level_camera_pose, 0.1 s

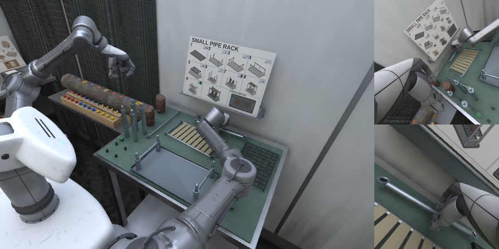R 210 712 917, 11 98 17, 51 -21 83, 1, tips 17 37 122, 20 60 123, 7 47 69, -11 46 61. L -272 410 885, 0 100 0, -87 0 -50, 21, tips 16 -25 122, 17 -77 124, 6 -47 80, -11 -44 72. Base. Camera 745, 3 60 80, 100 -4 0
R553678479511598517551479583001t500500500i500500500m500500500r500500500 L432602471500600500413500450021t500500500i500500500m500500500r500500500 B500500500

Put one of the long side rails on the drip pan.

R548675471511598517551480584000t501513496i501490494m500502499 L432602471500600500413500450020t500500501m500501500
